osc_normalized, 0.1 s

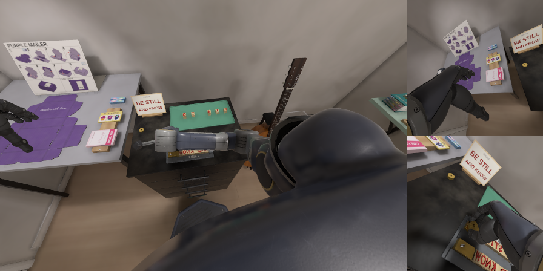R 457 -61 866, 0 1 -100, 96 -28 0, 16, tips 15 31 124, 24 63 125, 7 62 125, -10 43 56, -22 41 51. L 511 264 1141, 0 0 -100, -100 0 0, 96, tips 15 12 123, 21 -106 124, 4 -106 125, -13 -107 122, -28 -104 102. Base. Head -31 57. Camera 94 -35 1443, 47 -28 -84, -51 -86 0

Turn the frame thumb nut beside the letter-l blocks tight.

[-0.002, 0.001, 0.006, 0.001, 0.005, 0.019, 0.97, 0.000, -0.007, 0.001, 0.000, 0.000, 0.000, 0.000, 0.000, 0.000, 0.000, 0.000, 0.000, 0.000, 0.000, 0.000, 0.000, 0.000, 0.000, 0.000, 0.000, 0.000, -1.00, 0.000, 0.000, 0.000, 0.000, 0.000, 0.000, 0.000, 0.000, 0.000, 0.000, 0.000, 0.000, 0.000, 0.000, 0.000, 0.000, 0.000, 0.000, 0.000, 0.000]
